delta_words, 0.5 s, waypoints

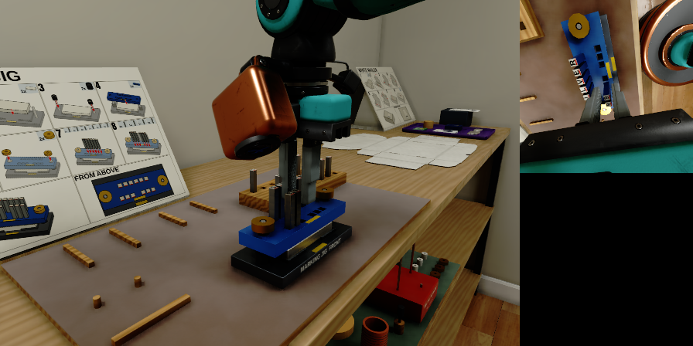R 48 149 429, 0 100 0, 77 0 -64, 19. Camera 258, 0 28 96, 100 1 0

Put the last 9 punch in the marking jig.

R up 26 away 7 tipaway 0 close 1
